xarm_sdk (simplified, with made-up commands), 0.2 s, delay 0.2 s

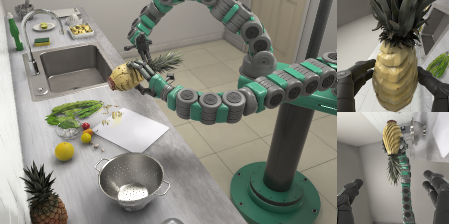R 437 -611 1045, 72 67 16, 2 20 -98, 118, tips 0 -68 146, 12 67 147, -12 67 147. L 665 -522 1069, -15 -98 15, -17 -12 -98, 73, tips 0 50 145, 12 -38 146, -12 -43 146. Camera 1517 99 1645, -71 -40 -58, -48 87 -1
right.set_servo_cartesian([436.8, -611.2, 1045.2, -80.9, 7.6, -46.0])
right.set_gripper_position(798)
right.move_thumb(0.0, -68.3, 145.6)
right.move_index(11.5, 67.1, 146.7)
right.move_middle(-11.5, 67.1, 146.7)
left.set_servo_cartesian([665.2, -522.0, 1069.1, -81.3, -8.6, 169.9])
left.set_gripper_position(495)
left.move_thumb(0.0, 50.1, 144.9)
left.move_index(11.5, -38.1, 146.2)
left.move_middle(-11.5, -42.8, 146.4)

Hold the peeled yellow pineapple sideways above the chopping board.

right.set_servo_cartesian([454.3, -597.7, 1048.3, -81.0, 7.9, -45.8])
right.set_gripper_position(796)
right.move_thumb(0.0, -68.4, 145.6)
right.move_index(11.5, 67.1, 147.0)
right.move_middle(-11.5, 67.1, 147.0)
left.set_servo_cartesian([665.6, -522.3, 1071.2, -81.1, -8.2, 169.9])
left.set_gripper_position(391)
left.move_thumb(0.0, 12.9, 138.7)
left.move_index(11.5, -14.7, 141.4)
left.move_middle(-11.5, -19.3, 142.6)
